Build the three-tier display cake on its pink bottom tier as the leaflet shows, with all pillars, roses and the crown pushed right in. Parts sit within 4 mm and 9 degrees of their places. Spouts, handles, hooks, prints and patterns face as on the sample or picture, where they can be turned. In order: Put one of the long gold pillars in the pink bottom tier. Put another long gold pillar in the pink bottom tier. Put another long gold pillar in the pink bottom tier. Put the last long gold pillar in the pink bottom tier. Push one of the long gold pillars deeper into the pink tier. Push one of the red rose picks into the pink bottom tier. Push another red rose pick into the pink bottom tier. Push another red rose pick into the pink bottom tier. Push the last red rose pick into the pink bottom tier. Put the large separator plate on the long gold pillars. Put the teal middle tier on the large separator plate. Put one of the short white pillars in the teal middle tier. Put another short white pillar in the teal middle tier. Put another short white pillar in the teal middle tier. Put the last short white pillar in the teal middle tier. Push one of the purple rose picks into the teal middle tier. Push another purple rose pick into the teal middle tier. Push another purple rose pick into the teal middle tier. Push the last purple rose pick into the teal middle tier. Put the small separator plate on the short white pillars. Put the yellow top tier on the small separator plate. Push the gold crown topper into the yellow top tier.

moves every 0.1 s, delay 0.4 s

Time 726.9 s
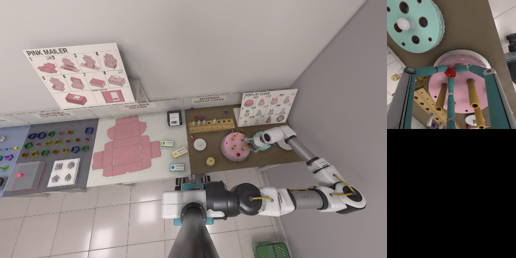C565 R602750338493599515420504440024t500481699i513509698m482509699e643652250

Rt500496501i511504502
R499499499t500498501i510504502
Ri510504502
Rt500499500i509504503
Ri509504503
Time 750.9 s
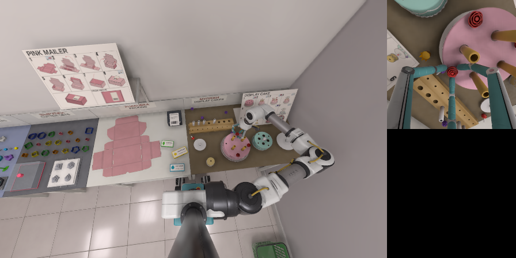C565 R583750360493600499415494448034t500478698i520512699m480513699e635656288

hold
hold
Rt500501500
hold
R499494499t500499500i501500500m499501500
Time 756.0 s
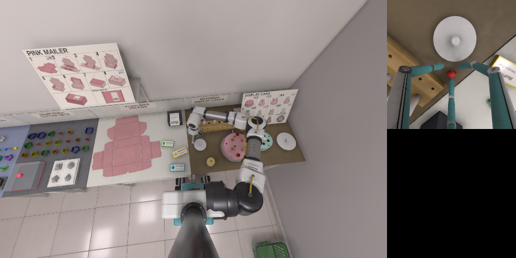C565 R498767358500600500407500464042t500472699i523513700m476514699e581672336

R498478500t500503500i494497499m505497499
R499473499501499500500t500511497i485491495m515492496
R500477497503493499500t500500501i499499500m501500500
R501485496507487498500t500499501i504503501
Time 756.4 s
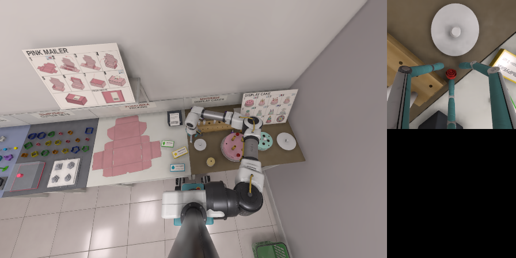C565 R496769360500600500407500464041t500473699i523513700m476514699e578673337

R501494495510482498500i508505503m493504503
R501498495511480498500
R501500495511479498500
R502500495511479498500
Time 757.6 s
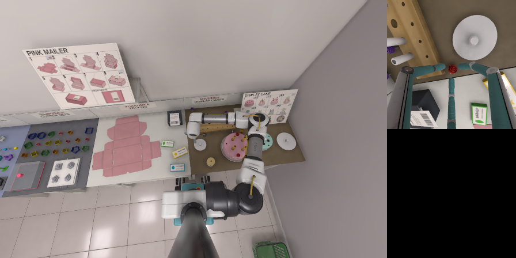C565 R497762359497596527437519425035t500476699i521512700m479513700e583663337

R501501496510480498500e510494496
R502501496510481498500e511493496
R502501497510481498500e512494495
R502502496511480498500
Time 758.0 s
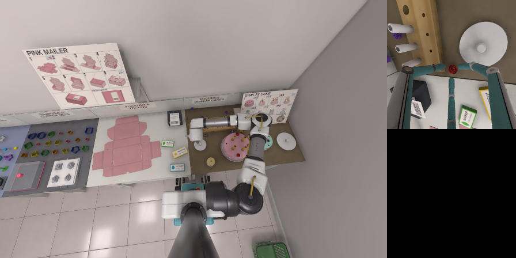C565 R498762359491592537456530415035t500476699i521512700m479513700e587662336

R502502496511480498500
R503502496511480499500e515497492
R502502497511480499500e515495493
R502501497511480499500
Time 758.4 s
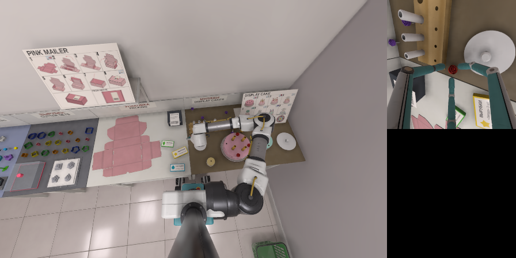C565 R498763359484588545476541412035t500476699i521512700m479513700e590661335

R503501498511480498500
R503501497510480498500
R503502497510480498500
R502502497510480498500
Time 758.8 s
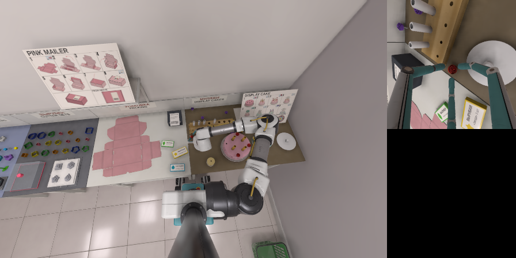C565 R498763358474582551496552415035t500476699i521512700m479513700e594660333

R502502498511480498500e524507483
R502502498511480499500e528513478
R503502498511480499500e533521471
R503503498511480499500e537527465
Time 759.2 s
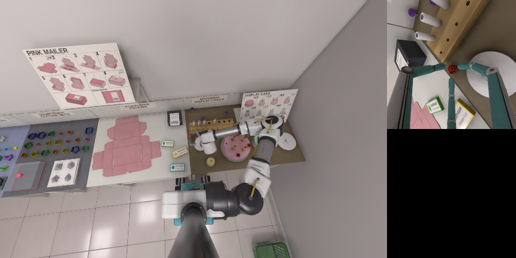C565 R499763358464577553516561423035t500476699i521512700m479513700e599659330

R503503498511480498500e536528463
R504503499511480498500e531523465
R504502499511481499500e525514471
R503502499510482499500e519507478
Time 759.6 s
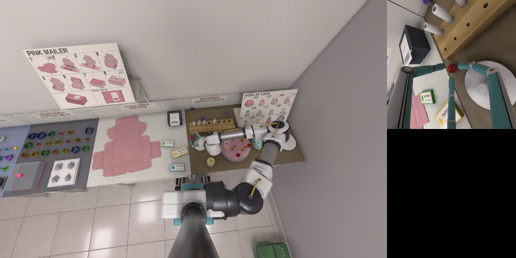C565 R499764358453571553534569436035t500476699i521512700m479513700e608664322

R501502499507487500500
hold
R499500499502497500500
hold
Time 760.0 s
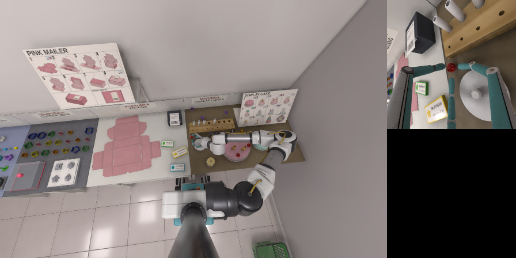C565 R499765357443566549547575454035t500476699i521512700m479513700e616670313

hold
hold
R497501501
R494504503e497507500
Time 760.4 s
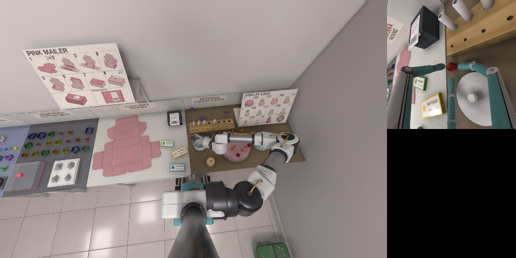C565 R499765357440564548550577460035t500476699i521512700m479513700e618671311

R490507506e495513500
R488510508e494518499
R489510508e494518499
R491509506e495515499
R494505503e498509499
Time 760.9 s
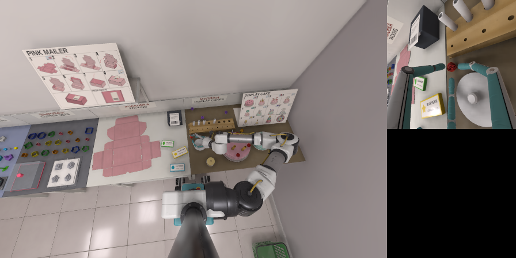C565 R498766358440564548550577460035t500476699i521512700m479513700e617673312

Re499504499
hold
Rt500503500i497500500m503499500
Rt500505500i495499500m505498500
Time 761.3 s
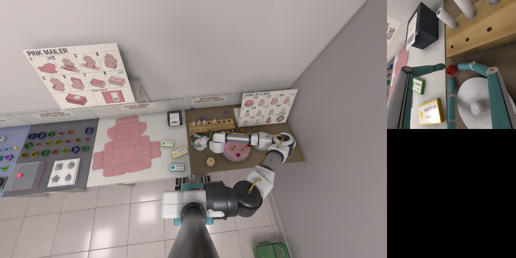C565 R495770361440564548550577460034t500476699i521511699m479511700e615678312

Rt500505500i495499500
Rt500505500i496498500m505498500
Rt500501500i499500500m502500500
Rt500506498i492496497m509495497
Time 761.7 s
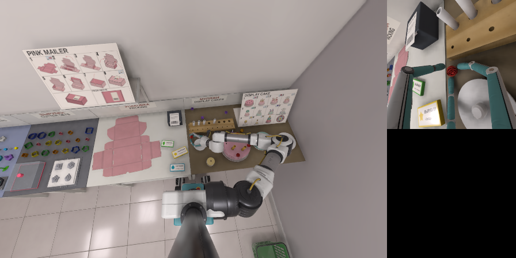C565 R495770361440564548550577460031t500478699i519510699m481510699e614679312

Rt500512495i484491493m516491493
Rt500516494i480489491m520488491
R499498499t500514495i481489492
R499492499i481489493e505498496
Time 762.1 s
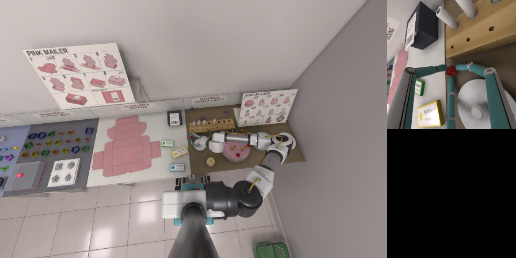C565 R495770361440564548550577460024t500482700i516509699m484509700e614679312

R501483499499501499500e508495494
R508473497495503497500
R517467494491506495500
R527466491487509493500
